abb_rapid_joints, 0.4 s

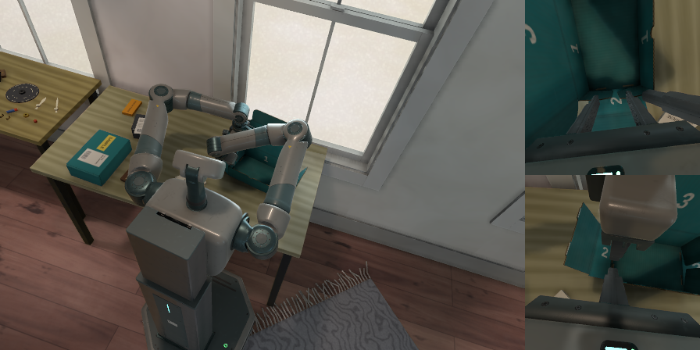R joints 110 -2 -105 118 74 -83 124, 512 109 873, 50 -2 -87, -3 -100 1, 0. L joints 101 28 -99 104 97 -85 -17, 593 106 866, 1 0 -100, -100 4 -1, 63. Torso joints 570. Base. Camera -504 -365 2178, 61 18 -77, 40 -91 11
T_ROB_R: MoveAbsJ [109.9,-2.1,-104.8,117.7,74.1,-83.2,123.9], vmax, fine, tool0;
T_ROB_R: g_MoveTo 0.0;
T_ROB_L: MoveAbsJ [101.4,27.7,-98.8,103.5,97.5,-84.6,-17.3], vmax, fine, tool0;
T_ROB_L: g_MoveTo 62.7;
Set_torso [570.0];
Set_base [0.0,0.0,0.0];

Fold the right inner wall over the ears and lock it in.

T_ROB_R: MoveAbsJ [113.2,10.3,-99.0,120.7,86.2,-82.5,112.9], vmax, fine, tool0;
T_ROB_R: g_MoveTo 15.0;
T_ROB_L: MoveAbsJ [100.6,27.8,-99.4,104.1,96.9,-83.9,-16.8], vmax, fine, tool0;
T_ROB_L: g_MoveTo 64.9;
Set_torso [568.6];
Set_base [0.2,0.1,0.0];
